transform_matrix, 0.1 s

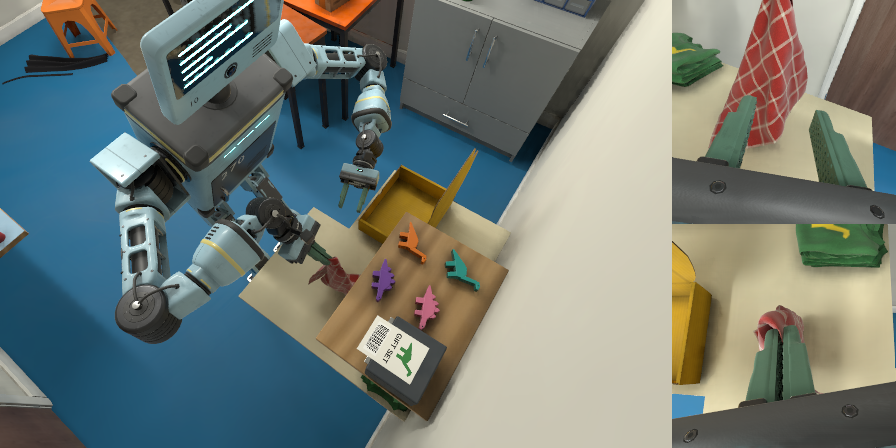R 477 -110 1038, 63 17 -76, 25 -97 -1, 2. L 411 90 963, 31 -93 -19, -95 -31 -3, 45. Base. Camera 742 -372 1936, -30 35 -89, 80 60 -3
right matrix: 0.734 0.247 0.633 0.477 0.180 -0.969 0.170 -0.110 0.655 -0.011 -0.755 1.038; gripper: 0.002
left matrix: 0.033 -0.950 0.310 0.411 -0.187 -0.311 -0.932 0.090 0.982 -0.027 -0.188 0.963; gripper: 0.045
base: 0.000 0.000 0.000

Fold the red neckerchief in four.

right matrix: 0.715 0.261 0.648 0.477 0.186 -0.965 0.183 -0.109 0.673 -0.010 -0.739 1.052; gripper: 0.000
left matrix: 0.060 -0.939 0.338 0.415 -0.156 -0.343 -0.926 0.081 0.986 0.003 -0.167 0.959
